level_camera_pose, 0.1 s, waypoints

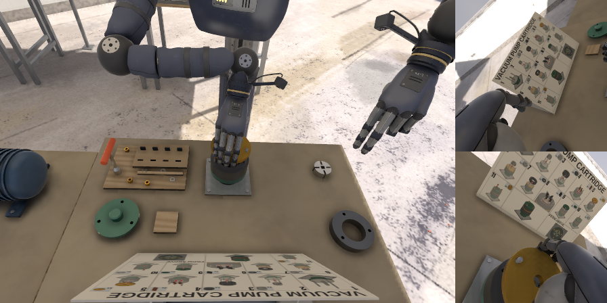R 51 511 475, -4 100 2, -16 1 -99, 96, tips 14 -2 125, 22 116 117, 4 118 118, -13 115 118, -28 109 99. L 323 340 377, 0 100 0, 62 0 78, 96, tips 15 12 123, 24 -105 124, 6 -106 126, -10 -40 66, -21 -39 60. Base. Camera 1490, 5 75 66, 100 -6 0
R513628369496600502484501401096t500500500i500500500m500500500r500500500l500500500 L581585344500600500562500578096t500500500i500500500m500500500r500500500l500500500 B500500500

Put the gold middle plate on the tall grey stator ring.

R513627369497600502484501401089t502540500i497479506m501487503r502491503l499502499 L581585344500600500562500579096t500501500m499500500
